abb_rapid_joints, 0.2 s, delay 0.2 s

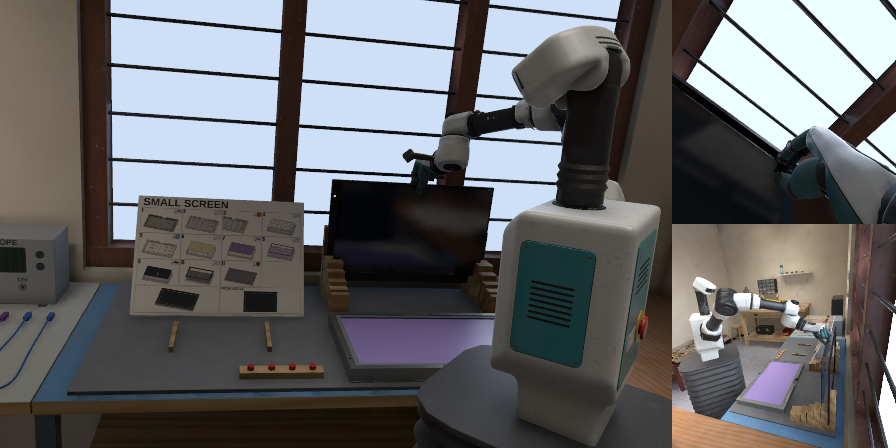R joints -19 131 82 -117 36 -96, 556 -583 1148, 33 -33 -89, 64 -61 47, 0, tips 15 40 124, 24 54 125, 6 53 126, -9 40 60, -21 40 55. Torso joints 317. Base. Camera -171 829 1433, 56 -79 -25, -80 -59 8
MoveAbsJ [-18.6,131.3,82.2,-117.0,36.4,-96.4], vmax, fine, tool0;
g_MoveTo 0.0;
Set_thumb [15.1,40.1,124.5];
Set_index [24.0,53.9,124.7];
Set_middle [6.1,53.4,125.7];
Set_ring [-9.5,40.0,60.4];
Set_little [-20.7,40.1,54.7];
Set_torso [317.2];
Set_base [0.0,0.0,0.0];

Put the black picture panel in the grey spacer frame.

MoveAbsJ [-20.7,132.9,65.5,-75.1,40.3,-137.1], vmax, fine, tool0;
Set_thumb [16.3,55.4,118.9];
Set_index [22.5,48.5,122.7];
Set_middle [5.4,46.0,121.7];
Set_ring [-9.5,40.0,57.7];
Set_little [-20.7,40.0,52.9];
Set_base [0.0,0.1,0.0];
